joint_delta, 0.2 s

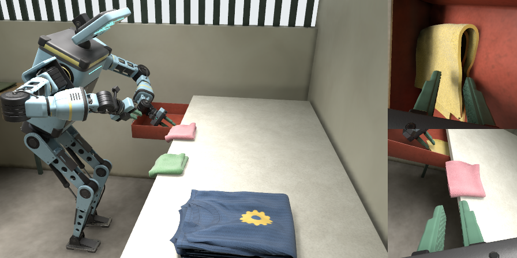R joints 147 88 -123 124 127 -38 -92, 456 -275 979, 39 75 -54, 81 0 58, 20. L joints 84 45 -101 113 -9 -67 9, 527 191 721, 82 -3 -57, -57 3 -82, 32. Torso joints 385. Base. Camera 867 -1624 1540, -10 91 -41, 99 12 0

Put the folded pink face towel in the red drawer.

L493512501542493469495500
